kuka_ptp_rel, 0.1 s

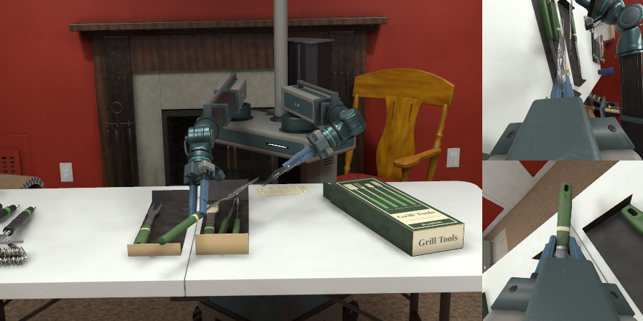R joints -40 234 197 5 -42 35, 816 490 104, 53 53 -66, 20 -84 -51, 27. L joints 62 18 19 60 -92 -17, 434 457 143, 75 -43 -50, 29 -47 83, 2. Torso joints 514. Camera 1846 1724 663, -67 -70 -25, -72 70 -2

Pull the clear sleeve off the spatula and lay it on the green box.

R: PTP_REL {A1 0.70, A2 -4.7, A3 -4.5, A4 1.06, A5 -0.46, A6 -5.12}
R: GRIP(0.0)
L: PTP_REL {A1 2.12, A2 1.8, A3 1.8, A4 0.39, A5 1.26, A6 1.48}
L: GRIP(3.5)
